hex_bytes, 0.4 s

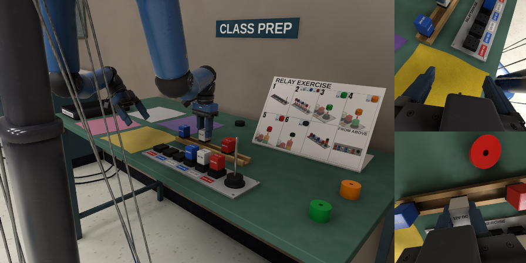R 32 368 1094, 0 100 0, 70 0 -72, 33. L -242 330 1155, 58 74 -34, -51 0 -86, 94. Base. Camera 436, 0 31 95, 100 -1 0

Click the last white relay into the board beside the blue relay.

5818076E9800800800FFF800800800800800800000800800800
